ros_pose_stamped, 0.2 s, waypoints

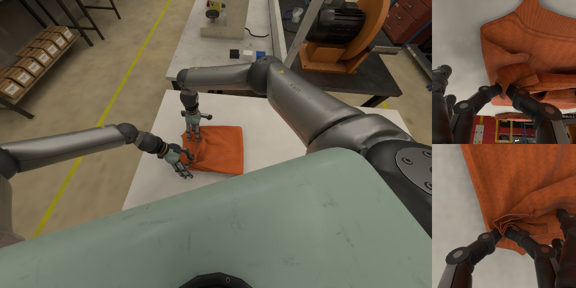R 571 -36 55, 1 1 -100, -92 40 0, 1, tips 0 -11 145, 23 77 145, 0 8 147, -23 77 145. L 384 35 57, -24 -57 -79, 92 -39 1, 1, tips 0 11 145, 23 -78 145, 0 -8 147, -23 -77 145. Base. Camera 116 -17 739, 42 -13 -90, -29 -96 0
right_pose: {position: {x: 0.5714, y: -0.0364, z: 0.0552}, orientation: {x: -0.550, y: 0.835, z: 0.001, w: 0.006}}
right_gripper: {position: 0.0012}
right_thumb: {thumb_x: 0.0000, thumb_y: -0.0112, thumb_z: 0.1453}
right_index: {index_x: 0.0230, index_y: 0.0772, index_z: 0.1453}
right_middle: {middle_x: 0.0000, middle_y: 0.0077, middle_z: 0.1467}
right_ring: {ring_x: -0.0230, ring_y: 0.0771, ring_z: 0.1454}
left_pose: {position: {x: 0.3841, y: 0.0351, z: 0.0569}, orientation: {x: 0.790, y: 0.521, z: -0.269, w: 0.182}}
left_gripper: {position: 0.0010}
left_thumb: {thumb_x: 0.0000, thumb_y: 0.0108, thumb_z: 0.1452}
left_index: {index_x: 0.0230, index_y: -0.0777, index_z: 0.1454}
left_middle: {middle_x: 0.0000, middle_y: -0.0079, middle_z: 0.1475}
left_ring: {ring_x: -0.0230, ring_y: -0.0772, ring_z: 0.1451}
base: {forward: 0.0000, left: 0.0000, turn_left: 0.000}

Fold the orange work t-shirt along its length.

right_pose: {position: {x: 0.5726, y: -0.0313, z: 0.0522}, orientation: {x: -0.550, y: 0.835, z: -0.001, w: 0.006}}
right_gripper: {position: 0.0000}
right_thumb: {thumb_x: 0.0000, thumb_y: -0.0027, thumb_z: 0.1415}
right_index: {index_x: 0.0230, index_y: 0.0782, index_z: 0.1454}
right_middle: {middle_x: 0.0000, middle_y: -0.0042, middle_z: 0.1415}
right_ring: {ring_x: -0.0230, ring_y: 0.0776, ring_z: 0.1454}
left_pose: {position: {x: 0.3851, y: 0.0387, z: 0.0530}, orientation: {x: 0.790, y: 0.521, z: -0.268, w: 0.182}}
left_gripper: {position: 0.0000}
left_thumb: {thumb_x: 0.0000, thumb_y: -0.0055, thumb_z: 0.1376}
left_index: {index_x: 0.0230, index_y: -0.0776, index_z: 0.1454}
left_middle: {middle_x: 0.0000, middle_y: 0.0177, middle_z: 0.1337}
left_ring: {ring_x: -0.0230, ring_y: -0.0781, ring_z: 0.1450}
base: {forward: 0.0000, left: 0.0001, turn_left: 0.000}
